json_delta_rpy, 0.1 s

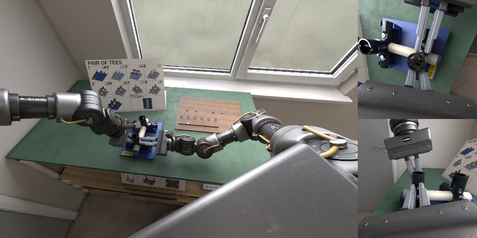R 497 -24 82, 53 85 0, 82 -51 27, 10. L 527 24 83, 17 -21 -96, -82 52 -26, 8. Base. Camera 119 -33 655, 57 -27 -77, -43 -90 0

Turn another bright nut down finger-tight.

{"right": {"position": {"x": 0.6, "y": -0.2, "z": 0.0}, "rotation": {"roll": 6.9, "pitch": 10.9, "yaw": 0.6}, "grip": 0.07}, "left": {"grip": 0.00}}
